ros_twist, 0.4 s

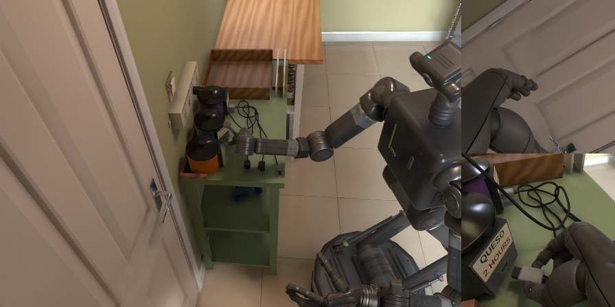R 544 -443 895, 47 -45 -76, -70 -71 -1, 8, tips 15 30 125, 15 62 126, 7 45 62, -10 43 56, -22 42 50. L 477 301 1140, 55 -82 16, -83 -56 -2, 96, tips 15 12 123, 21 -106 124, 4 -106 125, -13 -107 122, -28 -104 102. Base. Camera 675 698 2056, -7 -68 -73, -98 18 -7

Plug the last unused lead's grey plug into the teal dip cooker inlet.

right_twist: {linear: {x: 0.009, y: -0.008, z: -0.007}, angular: {x: -0.01, y: 0.00, z: -0.10}}
right_gripper: {position: 0.000}
right_thumb: {thumb_x: 0.000, thumb_y: 0.000, thumb_z: 0.000}
right_index: {index_x: 0.000, index_y: 0.000, index_z: 0.000}
right_middle: {middle_x: 0.000, middle_y: 0.000, middle_z: 0.000}
right_ring: {ring_x: 0.000, ring_y: 0.000, ring_z: 0.000}
right_little: {little_x: 0.000, little_y: 0.000, little_z: 0.000}
left_twist: {linear: {x: 0.001, y: 0.000, z: 0.000}, angular: {x: 0.00, y: 0.00, z: 0.00}}
left_gripper: {position: 0.096}
left_thumb: {thumb_x: 0.000, thumb_y: 0.000, thumb_z: 0.000}
left_index: {index_x: 0.000, index_y: 0.000, index_z: 0.000}
left_middle: {middle_x: 0.000, middle_y: 0.000, middle_z: 0.000}
left_ring: {ring_x: 0.000, ring_y: 0.000, ring_z: 0.000}
left_little: {little_x: 0.000, little_y: 0.000, little_z: 0.000}
cmd_vel: {linear: {x: 0.000, y: 0.000}, angular: {z: 0.000}}
